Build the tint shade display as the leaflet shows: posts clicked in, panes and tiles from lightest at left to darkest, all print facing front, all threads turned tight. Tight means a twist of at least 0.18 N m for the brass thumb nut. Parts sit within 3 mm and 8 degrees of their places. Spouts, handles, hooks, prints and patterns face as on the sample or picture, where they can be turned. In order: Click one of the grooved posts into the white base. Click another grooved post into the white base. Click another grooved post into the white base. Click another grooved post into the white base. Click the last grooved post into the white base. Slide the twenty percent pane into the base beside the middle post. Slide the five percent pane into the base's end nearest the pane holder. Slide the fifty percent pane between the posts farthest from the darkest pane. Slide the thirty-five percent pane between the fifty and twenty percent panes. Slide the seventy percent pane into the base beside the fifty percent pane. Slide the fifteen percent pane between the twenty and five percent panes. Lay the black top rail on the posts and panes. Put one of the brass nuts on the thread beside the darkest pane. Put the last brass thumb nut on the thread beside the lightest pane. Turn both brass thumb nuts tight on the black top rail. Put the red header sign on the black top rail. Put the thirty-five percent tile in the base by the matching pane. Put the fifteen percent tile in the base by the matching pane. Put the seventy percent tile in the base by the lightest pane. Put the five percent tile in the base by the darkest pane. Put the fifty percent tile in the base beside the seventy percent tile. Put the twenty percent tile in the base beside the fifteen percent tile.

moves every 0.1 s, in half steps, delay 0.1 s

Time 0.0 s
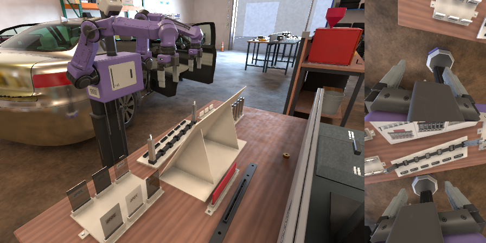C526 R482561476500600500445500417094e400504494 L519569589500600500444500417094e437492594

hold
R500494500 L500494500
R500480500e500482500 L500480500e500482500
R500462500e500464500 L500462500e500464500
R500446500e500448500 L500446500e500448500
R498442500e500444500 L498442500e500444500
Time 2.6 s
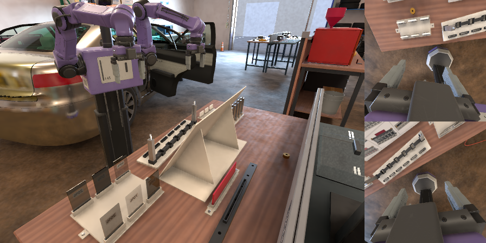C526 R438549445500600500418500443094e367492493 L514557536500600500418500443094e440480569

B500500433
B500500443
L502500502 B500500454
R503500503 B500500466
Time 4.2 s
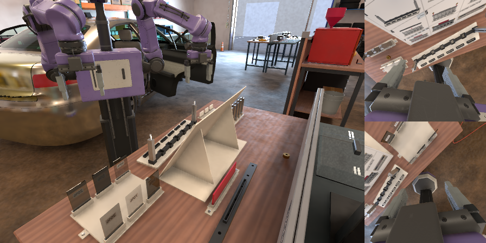C526 R422549397500600500407500464094e365492459 L517557469500600500407500464094e453480520

B550500500
B540500500
B527500500
B513500500
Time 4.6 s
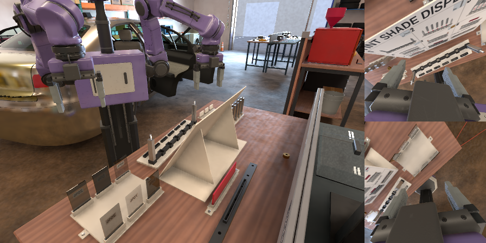C526 R430550376500600500407500464094e373492439 L525557448500600500407500464094e460480500

B503500505
B499500515
B499500529
R504500501 L503500503 B500500541
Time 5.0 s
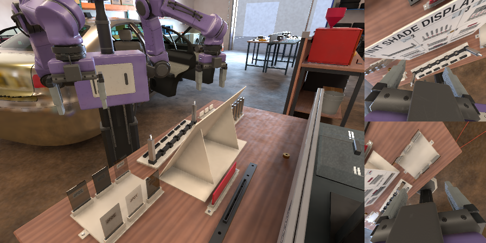C526 R433549375500600500407500462094e375492436 L526556448500600500407500462094e462480498

B500500553
R506502499 B500500563
B500500571
L499498506 B500500577
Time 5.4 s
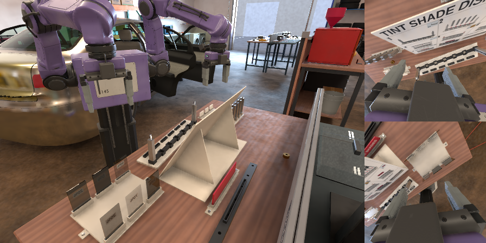C526 R452549380500600500414500450094e387492433 L535557466500600500414500450094e463480506

R499498504 B500500581
R502500500 B500500582
B500500581
L500500500 B500500579
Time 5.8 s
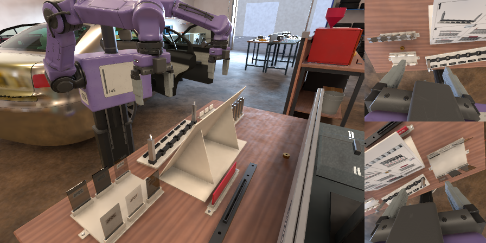C526 R484549397500600500429500430094e410492432 L542556501500600500429500430094e463480523

B500500574
B500500567
B500500557
R497500497 L498500498 B500500546
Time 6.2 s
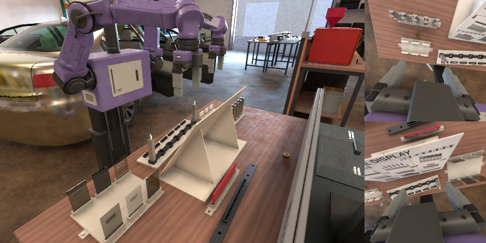C526 R506549416500600500445500417094e426492434 L542557530500600500445500417094e460480535

B500500534
R497500495 B500500522
L499500496
R497498497 L501498496
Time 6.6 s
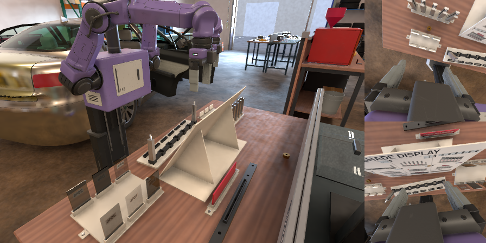C526 R514549425500600500452500412094e431492436 L540557541500600500452500412094e459480539

hold
R498500498
hold
hold
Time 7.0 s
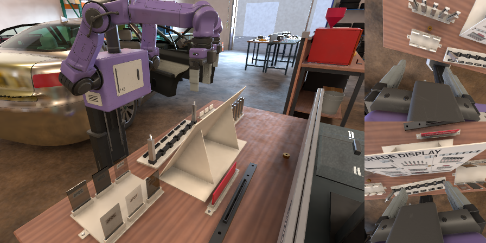C526 R514549425500600500452500412094e431492436 L540556541500600500452500412094e459480539

hold
L498500500
hold
hold
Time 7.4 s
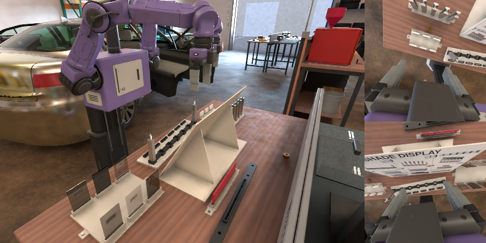C526 R514549425500600500452500412094e431492436 L540556541500600500452500412094e459480539

hold
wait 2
L498504498502502502500
L496516489505504507500e514502501
L493532478507510514500e528504504
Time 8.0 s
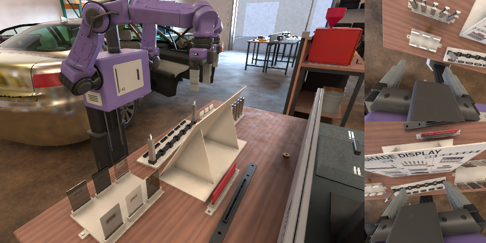C526 R514549425500600500452500412094e431492436 L540557541499600501451500413094e459481538

L487552466512514521500e543506507
L481566455517520526500e557510510
L475578445520526531500e573516512
L471584436523530534500e585524514
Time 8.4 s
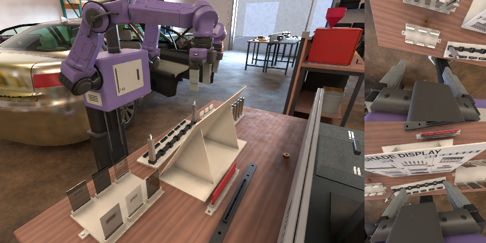C526 R514549425500600500452500412094e431492436 L538565535488599508445500417094e465481539

L469586428522534531500e596532519
L468584419520536529500e604542522
L472576412516538522500e607550527
L480566406509536514500e608560532
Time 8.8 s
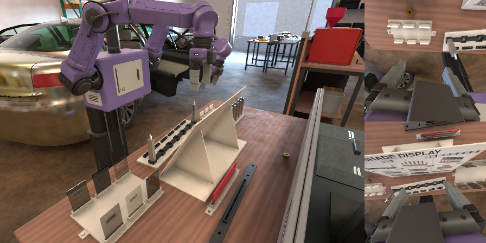C526 R514549425500600500452500412094e431492436 L533579523473593524430498429094e480486542

L491552402501532506500e606570537
L503538402494526499500e601578544
L518522406486516491500e594584549
L537506416481504484500e585586553
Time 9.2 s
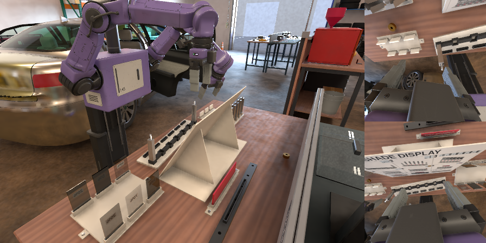C526 R514549425500600500452500412094e431492436 L531588507474592531418496443094e497497548

L556492430476492478500e574586557
L571482448474482476500e563586559
L585476467474474476500e550584560
L593472487474466476500e541578558
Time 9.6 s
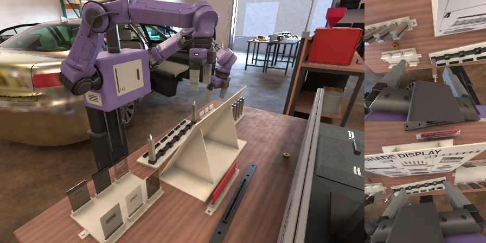C526 R514549425500600500452500412094e431492436 L542587495486598517421499439094e512514559

L595472506478462477500e531570556
L590474519482462480500e522558550
L580478528485466483500e515548542
L565482529488470487500e509538535
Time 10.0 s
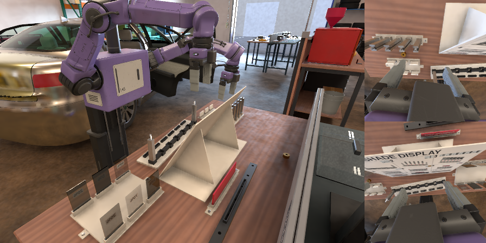C526 R514549425500600500452500412094e431492436 L557582497495600504436500423094e516525567

L547488527492478490500e507528526
L529492519495486493500e505518515
L514496509
hold
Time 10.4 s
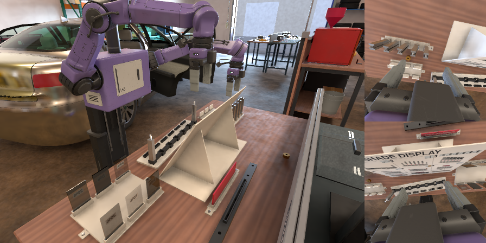C526 R514549425500600500452500412094e431492436 L564581501500600500444500417094e517529571

hold
hold
hold
R491504496500498500500 L498508498500500500460
R480508489500496500500 L498520498500500500460
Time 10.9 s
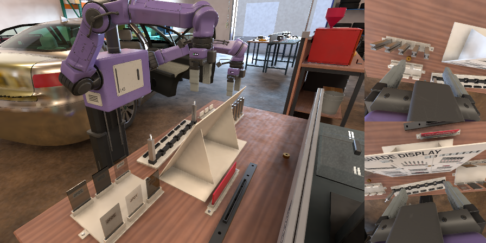C526 R514549425500600500452500412094e431492436 L564581501500600500444500417088e517529571

R458518477500488500500 L497540497500500500460
R436528464500482500500 L495556497500500500482
R414540451500476500500 L493566496500498500500
R398546441500472500491 L491570496
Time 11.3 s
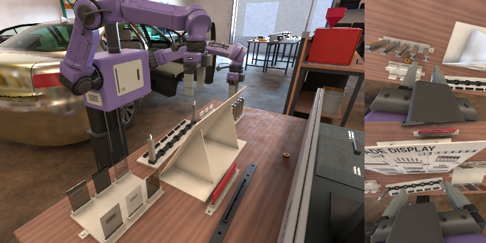C526 R505553420500600500460500408094e423488432 L563589501500600500444500417040e518531571

R389550437500470500500 L495564497500498500500e506526501
R387550437500470500487 L497558497e506528501
R387550437500470502500 L498554500e506528499
R387550437500470502488 L500552500
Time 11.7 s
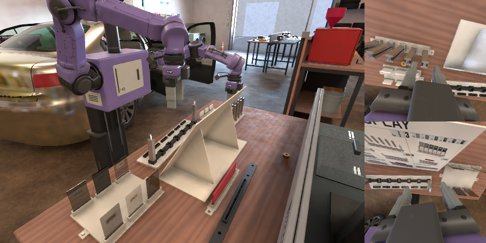C526 R490560410501600500474500403073e411485426 L563598500500600500445500417040e518534571

R387552437500470502500 L500546500
R388552439500470500490e404518442 L500536500
R396548443500472502500e393546409 L498522500
R405544449500474502500e380594372
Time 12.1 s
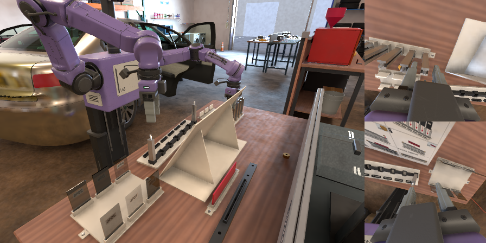C526 R469570399500600500493500400051e391487414 L563606500500600500445500417040e519538571

R411540450500476502492e373648350 L498502500500500500460
R409542446500476500500e374698354
R406542441500476500492e383734380
R401544438498476500500 L500490500
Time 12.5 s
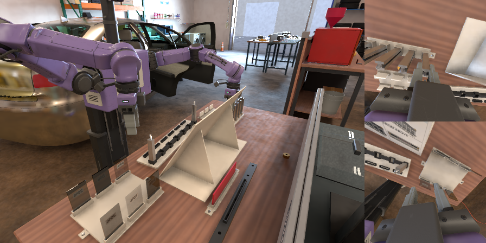C526 R456576391500600501506501400035e375505395 L563606500500600500445500417017e519538571

R397546437498474502495 L500478500
R394550434498472502500e435750498 L502460500
R390554431498472502500e442702532 L500444500
R384556430497472503500e435644553 L502430500
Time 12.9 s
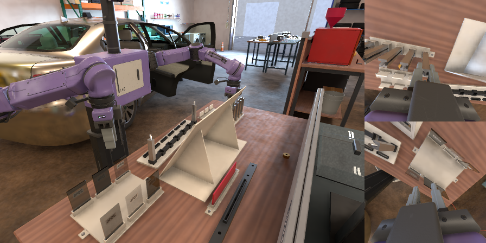C526 R440583382501600501523501403030e360549385 L563602500500600500445500416017e519537571

R382554431497474503500e433598563 L498422502
R387548437497476503500e437566562 L480426500
R400542443497478503500e445542556 L455438498
R424532455499482504500e461526541 L421464495
